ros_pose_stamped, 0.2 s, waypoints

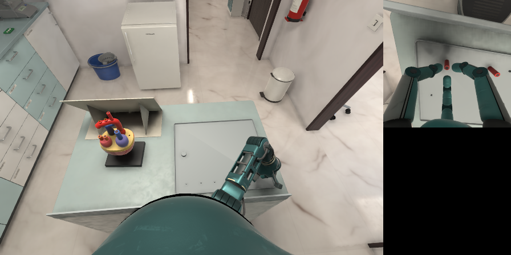R 382 -335 919, 0 0 -100, 36 93 0, 23, tips 0 -20 152, 18 10 152, -17 10 152. Base. Head -5 54. Camera 102 -6 1721, 58 -5 -81, -9 -100 0
pose: {position: {x: 0.3819, y: -0.3351, z: 0.9194}, orientation: {x: -0.185, y: -0.983, z: -0.001, w: 0.001}}
gripper: {position: 0.0230}
thumb: {thumb_x: 0.0000, thumb_y: -0.0196, thumb_z: 0.1519}
index: {index_x: 0.0175, index_y: 0.0101, index_z: 0.1519}
middle: {middle_x: -0.0169, middle_y: 0.0098, middle_z: 0.1522}
base: {forward: 0.0000, left: 0.0000, turn_left: 0.000}
head: {pan: -0.086, tilt: 0.951}

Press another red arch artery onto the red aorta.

pose: {position: {x: 0.3821, y: -0.3351, z: 0.9143}, orientation: {x: -0.185, y: -0.983, z: 0.001, w: 0.000}}
gripper: {position: 0.0227}
thumb: {thumb_x: 0.0000, thumb_y: -0.0205, thumb_z: 0.1519}
index: {index_x: 0.0180, index_y: 0.0105, index_z: 0.1519}
middle: {middle_x: -0.0168, middle_y: 0.0094, middle_z: 0.1522}
base: {forward: 0.0001, left: 0.0000, turn_left: -0.001}
head: {pan: -0.083, tilt: 0.951}
